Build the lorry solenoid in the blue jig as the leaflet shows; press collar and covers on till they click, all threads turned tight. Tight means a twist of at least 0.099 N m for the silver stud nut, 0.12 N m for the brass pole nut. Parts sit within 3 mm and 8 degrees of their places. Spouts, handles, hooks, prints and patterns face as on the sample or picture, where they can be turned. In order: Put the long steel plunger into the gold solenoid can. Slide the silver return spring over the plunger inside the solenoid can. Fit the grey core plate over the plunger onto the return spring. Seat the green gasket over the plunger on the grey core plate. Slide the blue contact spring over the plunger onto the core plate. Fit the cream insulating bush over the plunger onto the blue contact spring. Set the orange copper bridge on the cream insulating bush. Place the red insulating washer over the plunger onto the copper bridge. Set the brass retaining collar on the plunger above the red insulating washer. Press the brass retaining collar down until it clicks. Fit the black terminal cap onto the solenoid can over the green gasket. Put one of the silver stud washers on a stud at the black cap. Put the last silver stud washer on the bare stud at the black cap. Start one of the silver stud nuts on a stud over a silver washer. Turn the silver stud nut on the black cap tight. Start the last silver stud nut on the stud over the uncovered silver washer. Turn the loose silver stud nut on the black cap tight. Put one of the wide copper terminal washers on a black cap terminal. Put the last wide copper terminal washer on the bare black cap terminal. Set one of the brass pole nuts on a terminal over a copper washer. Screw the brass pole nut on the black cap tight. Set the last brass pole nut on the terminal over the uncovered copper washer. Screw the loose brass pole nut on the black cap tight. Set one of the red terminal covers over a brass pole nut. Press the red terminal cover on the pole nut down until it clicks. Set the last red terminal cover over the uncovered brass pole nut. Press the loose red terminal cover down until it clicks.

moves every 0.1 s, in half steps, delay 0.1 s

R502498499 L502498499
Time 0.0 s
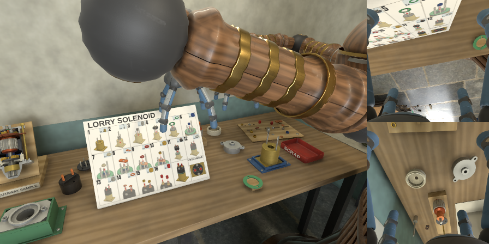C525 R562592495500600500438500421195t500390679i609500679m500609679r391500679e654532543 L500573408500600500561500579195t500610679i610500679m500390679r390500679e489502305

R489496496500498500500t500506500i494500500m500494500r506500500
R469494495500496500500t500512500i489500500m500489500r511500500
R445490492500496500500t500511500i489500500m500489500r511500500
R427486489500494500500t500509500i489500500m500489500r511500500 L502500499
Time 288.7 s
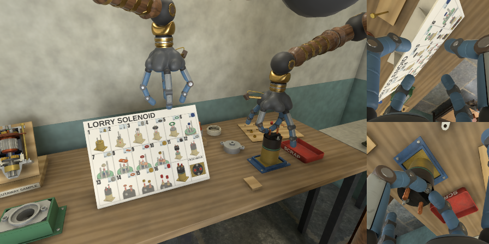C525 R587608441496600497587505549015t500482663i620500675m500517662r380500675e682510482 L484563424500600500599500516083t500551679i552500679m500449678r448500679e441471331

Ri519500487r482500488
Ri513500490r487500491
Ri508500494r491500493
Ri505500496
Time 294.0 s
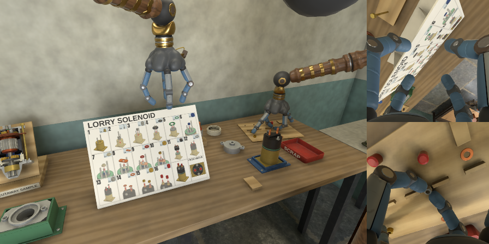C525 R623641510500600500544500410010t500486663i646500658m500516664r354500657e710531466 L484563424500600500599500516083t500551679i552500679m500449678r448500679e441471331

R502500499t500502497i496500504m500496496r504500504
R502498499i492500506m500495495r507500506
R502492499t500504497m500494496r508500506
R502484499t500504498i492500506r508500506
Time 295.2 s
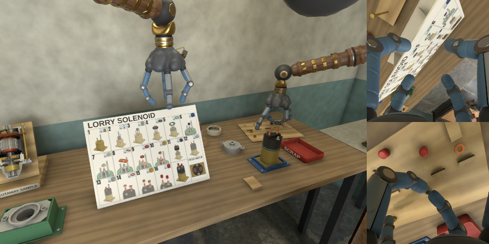C525 R623632510500600500544500410009t500486663i623500673m500515663r377500674e712527468 L484563424500600500599500516083t500551679i552500679m500449678r448500679e441471331

R502488486500496500500
R500474471500488500500
R499464452500476500500e517484499
R501462434500464500500e521480498
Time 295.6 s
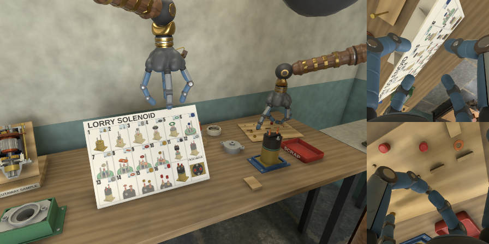C525 R623629506500600500550500413009t500486663i621500674m500515663r378500674e715524467 L484563424500600500599500516083t500551679i552500679m500449678r448500679e441471331

R499458416500454500500e521472500
R496456405498448499500
R498458399498446499500
R498460398498444499500
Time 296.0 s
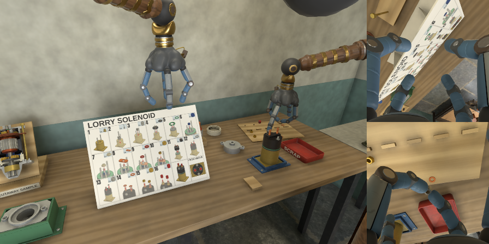C525 R622619488500600501577500436009t500486663i621500674m500515663r378500674e720517467 L484563423500600500599500516083t500551679i552500679m500449678r448500679e441471331

R498460398498444499500
R497460397498444499500
R493460396498444499500
R490458397498444499500e478474519
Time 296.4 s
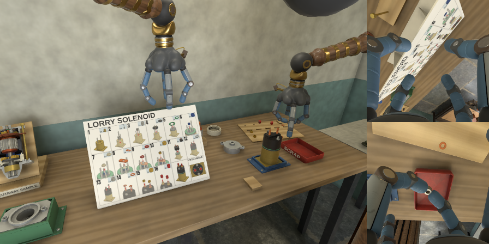C525 R621611465500600501597500474009t500486663i621500674m500515663r378500674e720509470 L484563424500600500599500516083t500551679i552500679m500449678r448500679e441471331

R481458399498444499500
R470458404498444499500
R455460412498444499500
R440460420498444499500
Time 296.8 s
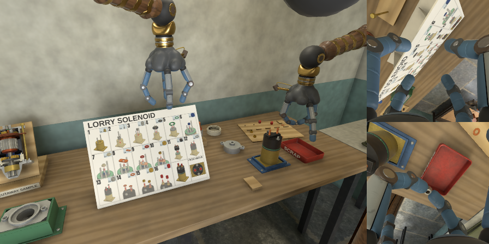C525 R616602444500600501599500516009t500486663i621500674m500515663r378500674e709504477 L484563424500600500599500516083t500551679i552500679m500449678r448500679e441471331

R425464435498446499500
R417472449498448499500
R422484461498456499500
R436496469498466499500
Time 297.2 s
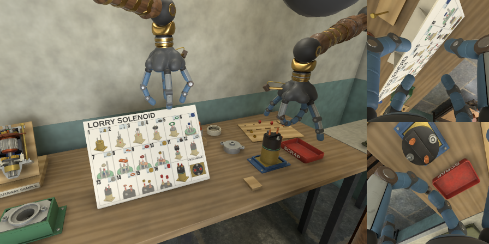C525 R599595431500600501584499554009t500486663i621500674m500515663r378500674e682500484 L484564424500600500599500516083t500551679i552500679m500449678r448500679e441471331

R464512481499480502500
R488522492
R501518498499500502500
Re507514498
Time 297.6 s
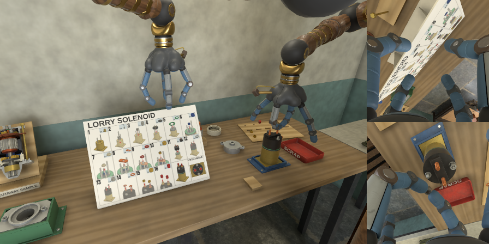C525 R592598428500600500577500564009t500486663i621500674m500515663r378500674e675503485 L484564424500600500599500516083t500551679i552500679m500449678r448500679e441471331

hold
hold
hold
hold
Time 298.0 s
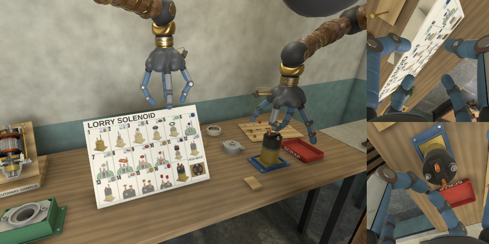C525 R591598428500600500577500564009t500486663i621500674m500515663r378500674e675504485 L484563424500600500599500516083t500551679i552500679m500449678r448500679e441471331

hold
hold
hold
R502512499
R502524499
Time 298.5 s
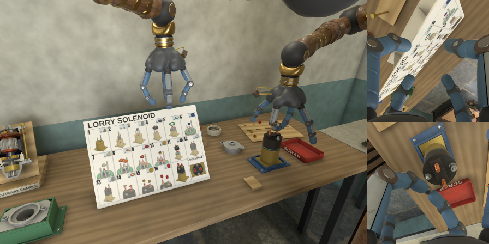C525 R592599428500600500577500564009t500486663i621500674m500515663r378500674e675504484 L484563424500600500599500516083t500551679i552500679m500449678r448500679e441471331

R502528499
R502526499
R502518499
R502510499
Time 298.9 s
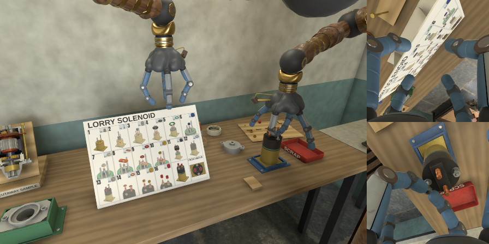C525 R591605428500600500577500564009t500486663i621500674m500515663r378500674e675508484 L484564424500600500599500516083t500551679i552500679m500449678r448500679e441471331

R502506499
R502504499
R502504499
R502504499
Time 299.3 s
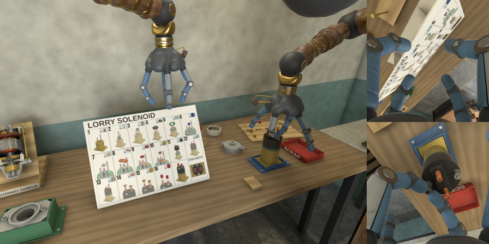C525 R591606428500600500577500564009t500486663i621500674m500515663r378500674e675508484 L484563424500600500599500516083t500551679i552500679m500449678r448500679e441471331

R502506499
R502506499
R502506499
R502506499
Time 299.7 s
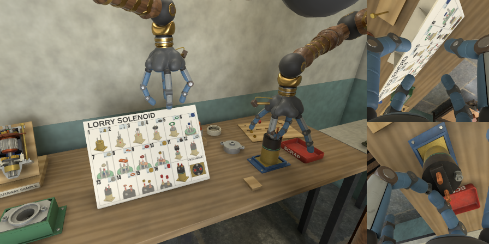C525 R591608428500600500577500564009t500486663i621500674m500515663r378500674e675509484 L484563424500600500599500516083t500551679i552500679m500449678r448500679e441471331

hold
hold
hold
R502500499503506497500t500505497m499491494
R501500498506512493500t500507495i499500501m499488491r501500501
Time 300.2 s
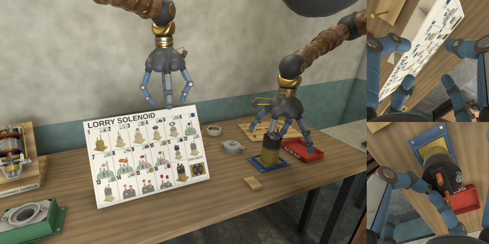C525 R592608428500600500577500564009t500486663i621500674m500515663r378500674e674510483 L484563424500600500599500516083t500551679i552500679m500449678r448500679e441471331

R501500498504520495500i497500502m499488491r503500502
R502498499500526500500t500507495i496500502r504500502
R502498499499528504500i496500502
R502500499498528506500i497500501r503500501
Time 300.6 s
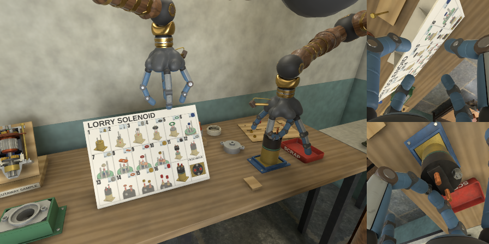C525 R592608428503600502586497550007t500487662i618500676m500514662r381500676e674513483 L484564424500600500599500516083t500551679i552500679m500449678r448500679e441471331

R502500499498538508500
R502500499498552508500
R504500499499576512500e558562471
R504500499500590515500t500506496m499490493r501500500
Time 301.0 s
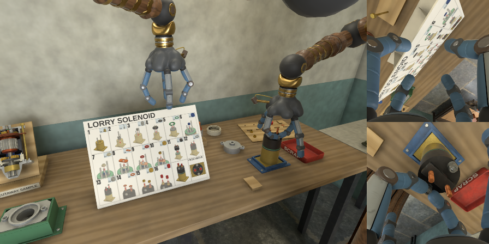C525 R591608428498600500598502518007t500487662i616500677m500514662r384500677e684522479 L484563424500600500599500516083t500551679i552500679m500449678r448500679e441471331

R504498499499562510500t500502499m500496498
R502500499499518504500t500500499m500501500r499500500
R503500497501478498500t500499499r499500500
R503500497502452492500t500498499m500502500
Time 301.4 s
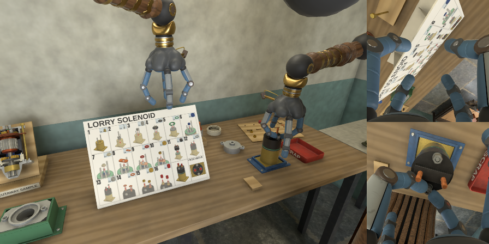C525 R592608428492600501598508484010t500486663i616500677m500515663r383500677e688526476 L484563423500600500599500516083t500551679i552500679m500449678r448500679e441471331

R501500496501424488500t500498499m500503500e445440532
R501498496503402484500t500498500m500503500
R501498498507392483500t500498500m500503500
R502498499508396486500t500502500i530500481m500498500r471500481
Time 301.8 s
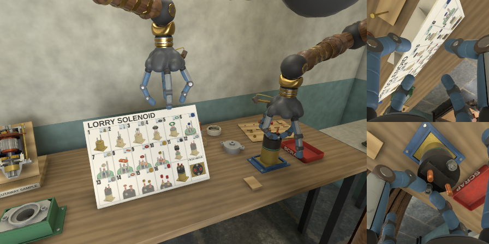C525 R592608428501600501590498544015t500483663i616500677m500518662r383500677e672511483 L484564424500600500599500516083t500551679i552500679m500449678r448500679e441471331

R502496499501434498500t500505500m500496500
R504494501491478508500e539494501
R506496502489502509500t500505500m500501500
R506498500494508505500t500501499m500498499
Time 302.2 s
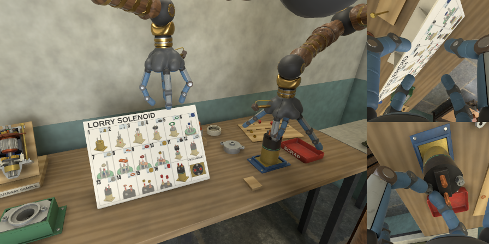C525 R592608428501600501565498576010t500486664i644500659m500516663r356500659e673506484 L484564423500600500599500516083t500551679i552500679m500449678r448500679e441471331

R502500499499524502500t500504496i499500501m500494496r503500502
R501500498500544500500t500507494i495500504m500489493r508500506
R502500499500572500500t500508493i491500508m500489492
R502500499500594500500t500507495i491500507r508500506
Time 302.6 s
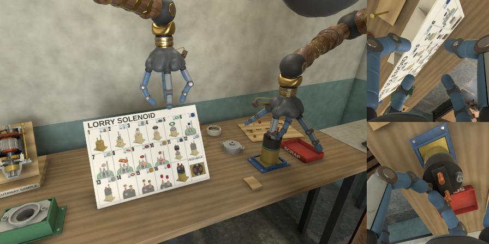C525 R592608428500600500582500558007t500487662i642500661m500514662r360500662e677512483 L484564424500600500599500516083t500551679i552500679m500449678r448500679e441471331

R502500499500602500500i492500506r508500506
R502500499500602500500t500506496i493500505m500490494
R502500499500572500500t500503498i499500500m500496497r501500500
Rt500500499i504500497m500501500r495500496
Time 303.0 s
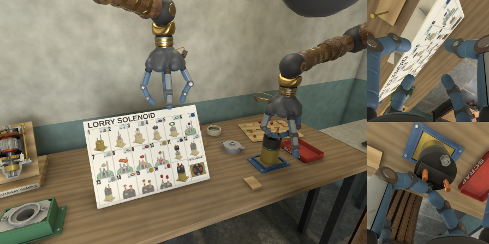C525 R592608428500600499599500487007t500487662i632500668m500514662r368500668e683525478 L484563424500600500599500516083t500551679i552500679m500449678r448500679e441471331

R502500499502486499500t500499500e493494504
R502500499502458499500t500498500m500502500
R503500497500430500500t500498500m500503500
R503500497499408502500t500497499m500503500
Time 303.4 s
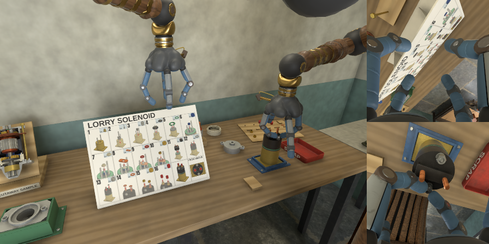C525 R592608428500600500600500502010t500485663i637500665m500515662r363500664e679520480 L484564424500600500599500516083t500551679i552500679m500449678r448500679e441471331

R504500499500398500500m500503500
R504498499500396500500m500501500e469432520
R502498499500420500500t500504501i509500492m500497501r491500494
R502498499500464500500t500504501
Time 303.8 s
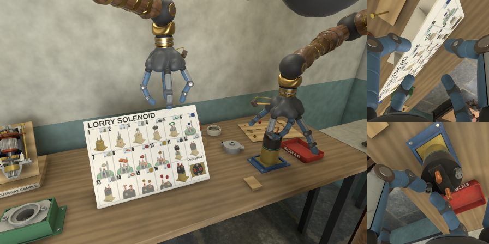C525 R592608428500600501571499570015t500483662i637500665m500518662r362500664e673506484 L484564424500600500599500516083t500551679i552500679m500449678r448500679e441471331

Rt500504501
R504498501500506500500t500499500m501500500
R502500501500518500500t500502498i499500501m500496497r501500501
R502500499500536500500t500506495i495500505m500492494r508500506
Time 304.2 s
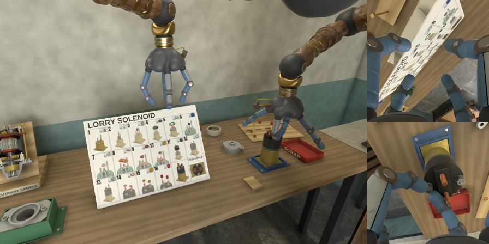C525 R592608428500600501567499574011t500485663i646500657m500516663r354500658e673506484 L484563424500600500599500516083t500551679i552500679m500449678r448500679e441471331

R502500499499560502500t500508494i492500506m500489492
R502500499499584502500i492500506r508500506
R502500499499600502500i492500506r508500506e536572475
R502500499500604500500t500507495i492500506m501491494r508500505
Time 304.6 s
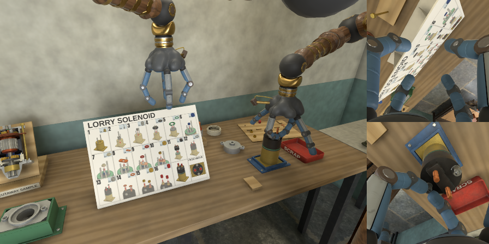C525 R592608428500600500595500531007t500487662i637500664m499514661r363500664e679518481 L484563424500600500599500516083t500551679i552500679m500449678r448500679e441471331

R502500499500588500500t500504497i496500503m500494496r503500502
R502500499502544501500t500501500i502500498m500499500r496500497
R502500499502500501500t500499500i505500496m500501500
R502500499500468500500t500498500m500502500
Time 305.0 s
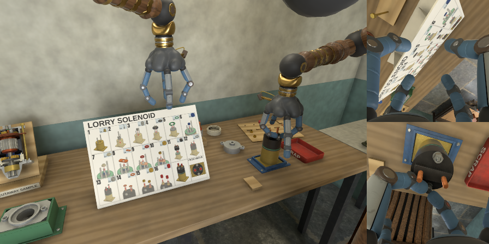C525 R592608428500600500598500482008t500486663i634500667m499514661r366500666e682525478 L484563424500600500599500516083t500551679i552500679m500449678r448500679e441471331

R502500499500442500500t500498500m500503500
R503500497500418500500t500498500r499500499e475446522
R502498499500402500500m500502500
R502498499500396500500t500499499m500501500
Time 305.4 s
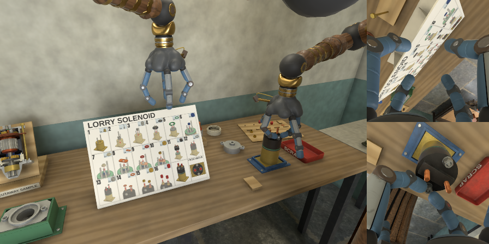C525 R592608428500600500595500531013t500484663i637500664m499516661r363500664e677514482 L484564424500600500599500516083t500551679i552500679m500449678r448500679e441472331

R504498499501406498500t500503500i509500493m501498501r491500493
R502498499501444498500t500504501m501497502
R502498499500484500500t500504501
R504500499500504500500t500499500m500499500e507510498
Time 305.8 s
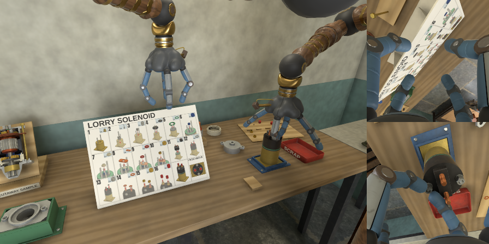C525 R592608428501600501564498576010t500486663i645500659m500515663r355500658e671504485 L484564424500600500599500516083t500551679i552500679m500449678r448500679e441471331

R504500499500512500500t500502497i499500501m500496496r501500501
R502500499500528500500t500505495i492500506m500492493r505500504
R502500499499550502500t500508494m500490492r508500506
R502500499499576502500i492500506m500492495r508500506
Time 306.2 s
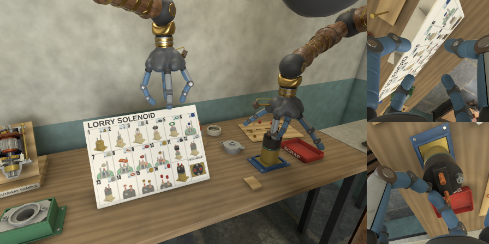C525 R592608428501600501576499565008t500486662i642500661m500514661r357500660e674509484 L484563424500600500599500516083t500551679i552500679m500449678r448500679e441471331

R502500499499594502500i492500506r508500506
R502500499499602504500i492500505m500491494r508500505e541574472
R502500499501600504500t500506496m500493495r506500504
R502500499501564502500t500502499i501500499m500497499r499500499
